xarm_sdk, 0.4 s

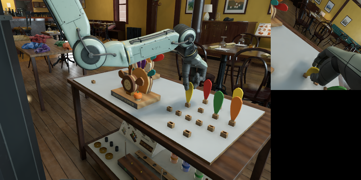R 607 260 124, -1 0 -100, 74 67 -1, 24, tips 19 35 149, 30 78 150, 8 77 150, -13 48 79. Base. Camera 370 -538 420, -2 93 -38, 100 2 1
arm.set_servo_cartesian([606.7, 259.5, 123.6, -179.7, -0.3, 131.9])
arm.set_gripper_position(176)
arm.move_thumb(19.3, 34.7, 148.6)
arm.move_index(30.5, 77.7, 149.7)
arm.move_middle(8.1, 77.5, 149.9)
arm.move_ring(-13.3, 48.4, 79.3)
base.move(0.0, 0.0, 0.0)

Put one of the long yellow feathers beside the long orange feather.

arm.set_servo_cartesian([606.0, 259.5, 116.9, -179.8, 0.0, 131.9])
arm.move_thumb(19.7, 35.3, 148.8)
arm.move_middle(8.1, 78.3, 149.9)
arm.move_ring(-13.3, 48.4, 79.4)
base.move(0.1, 0.0, 0.0)
